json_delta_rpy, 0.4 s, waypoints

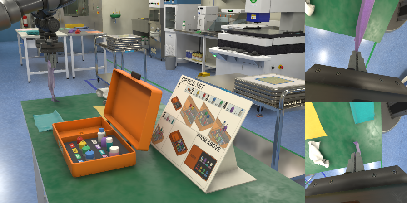R 490 -44 227, 0 0 -100, -93 38 0, 2. L 573 163 228, 0 0 -100, -93 37 0, 2. Base. Camera -403 -1617 543, 69 67 -28, 69 -72 0

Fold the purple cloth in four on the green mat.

{"right": {"position": {"x": 38.7, "y": -15.7, "z": 18.1}, "rotation": {"roll": -0.1, "pitch": -0.1, "yaw": -0.1}, "grip": 0.00}, "left": {"position": {"x": 38.1, "y": -16.2, "z": 18.3}, "rotation": {"roll": 0.0, "pitch": 0.1, "yaw": 0.0}, "grip": 0.00}}
